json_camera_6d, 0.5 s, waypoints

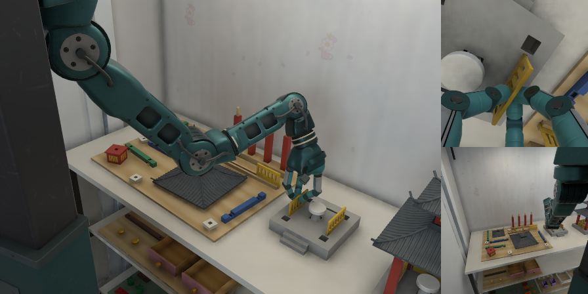R 202 126 1111, -8 83 55, -74 -42 53, 1, tips 0 -14 151, 6 3 153, -6 3 153. Base. Camera 732, 2 -87 -50
{"arm": {"position": [0.202, 0.126, 1.111], "rotation": [-0.669, 0.367, -0.646, -0.739, -0.421, 0.526], "gripper": 0.001, "thumb": [0.000, -0.014, 0.151], "index": [0.006, 0.003, 0.153], "middle": [-0.006, 0.003, 0.153]}, "base": [0.000, 0.000, 0.000]}

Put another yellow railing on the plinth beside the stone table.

{"arm": {"position": [0.202, 0.126, 1.111], "rotation": [-0.669, 0.367, -0.647, -0.739, -0.421, 0.526], "gripper": 0.015, "thumb": [0.000, -0.023, 0.151], "index": [0.011, 0.007, 0.153], "middle": [-0.011, 0.007, 0.153]}, "base": [0.000, 0.000, 0.000]}
